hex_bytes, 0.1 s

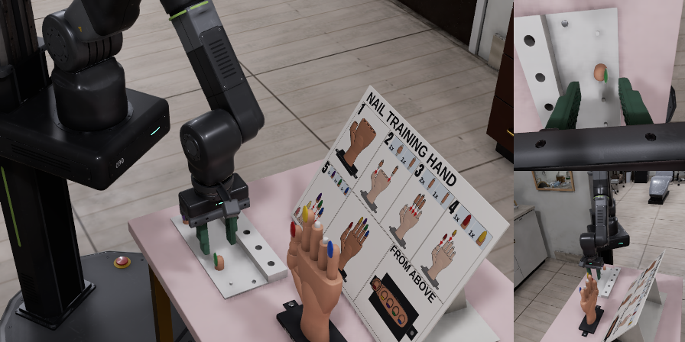R -65 951 1071, 4 100 3, -88 5 -46, 40. Camera 1018, 0 60 80, 100 0 0

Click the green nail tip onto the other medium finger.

804805858800800800A29
